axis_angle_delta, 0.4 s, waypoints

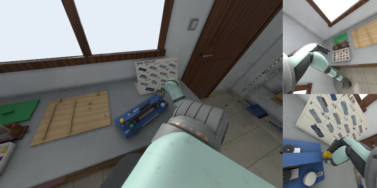R 243 -589 918, 1 0 -100, 57 -82 0, 18, tips 8 25 104, 17 56 105, 5 55 106. L 387 328 1344, 0 0 -100, -100 0 0, 81, tips 13 10 103, 18 -89 104, 3 -90 105. Base. Head -52 44. Camera 70 -64 1450, 40 -57 -72, -79 -62 4

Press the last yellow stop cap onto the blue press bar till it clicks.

right position: -0.1 0.0 0.1; rotation: 0.79 0.61 -0.12 0.2; gripper: 3.7; thumb: 0.3 -1.2 0.0; index: 0.1 1.4 0.0; middle: 0.0 1.1 -0.1
left position: -0.1 -0.1 0.0
base: 0.0 0.0 0.0
